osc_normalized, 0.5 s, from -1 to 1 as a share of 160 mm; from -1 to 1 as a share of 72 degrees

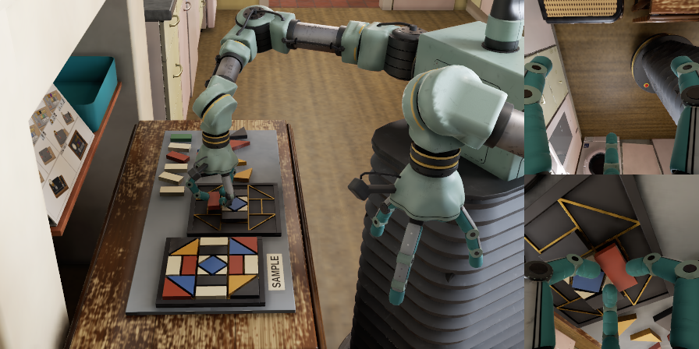R 457 -345 791, 0 0 -100, 1 -100 0, 30, tips 0 -23 132, 23 13 133, -17 8 131. L 466 275 1052, 0 0 -100, 0 -100 0, 142, tips 0 82 147, 71 -41 147, -71 -41 147. Base. Camera 1002 745 1600, -44 -73 -52, -86 51 1

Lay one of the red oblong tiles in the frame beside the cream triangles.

[0.002, 0.004, -0.063, 0.000, 0.001, -0.006, 0.79, 0.000, 0.000, 0.000, 0.000, 0.000, 0.000, 0.000, 0.000, 0.000, 0.000, 0.000, 0.000, 0.000, 0.000, 0.000, -1.00, 0.000, 0.000, 0.000, 0.000, 0.000, 0.000, 0.000, 0.000, 0.000, 0.000, 0.000, 0.000]
